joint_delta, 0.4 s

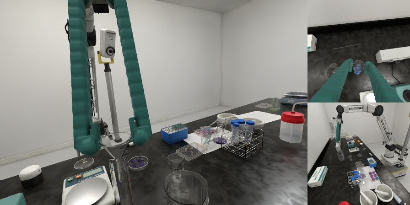R joints 0 24 65 -5 72 16, 1038 -39 283, 33 -9 -94, -26 -97 0, 48. Torso joints 163. Camera 1257 -84 372, -86 47 -20, 49 87 -8

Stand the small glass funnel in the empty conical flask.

R500501483500516498497
